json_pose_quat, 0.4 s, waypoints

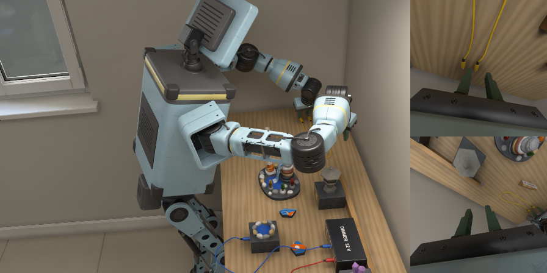R 510 -274 269, 22 13 -97, -49 87 0, 30. L 596 160 66, 6 41 -91, -99 16 1, 30. Base. Camera -335 -1509 1398, 21 77 -60, 94 -33 -10
{"right": {"position": [0.510, -0.274, 0.269], "rotation": [0.126, -0.251, 0.959, 0.034], "gripper": 0.030}, "left": {"position": [0.596, 0.160, 0.066], "rotation": [0.157, -0.633, 0.745, 0.139], "gripper": 0.030}, "base": [0.000, 0.000, 0.000]}

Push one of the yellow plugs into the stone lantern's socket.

{"right": {"position": [0.510, -0.274, 0.268]}, "left": {"position": [0.604, 0.179, 0.034], "rotation": [0.157, -0.633, 0.746, 0.138]}}
